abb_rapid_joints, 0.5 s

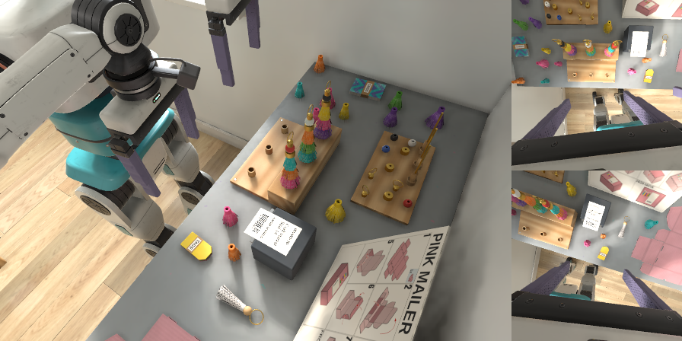R joints 113 45 -87 122 -66 97 -101, 339 -157 325, 0 0 -100, 0 -100 0, 128. L joints 113 36 -85 114 115 -99 81, 355 118 348, 0 0 -100, 0 -100 0, 128. Torso joints 403. Base. Camera 653 -415 773, -29 51 -81, 92 39 -8
T_ROB_R: MoveAbsJ [112.9,44.8,-87.2,122.1,-66.0,97.0,-100.7], vmax, fine, tool0;
T_ROB_R: g_MoveTo 128.0;
T_ROB_L: MoveAbsJ [113.0,36.0,-84.7,114.4,115.0,-98.9,81.3], vmax, fine, tool0;
T_ROB_L: g_MoveTo 128.0;
Set_torso [402.9];
Set_base [0.0,0.0,0.0];

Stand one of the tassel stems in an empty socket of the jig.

T_ROB_R: MoveAbsJ [112.8,44.9,-87.2,122.2,-66.0,97.0,-100.8], vmax, fine, tool0;
T_ROB_L: MoveAbsJ [113.0,36.0,-84.7,114.3,115.0,-98.9,81.2], vmax, fine, tool0;
Set_base [39.4,1.1,2.4];
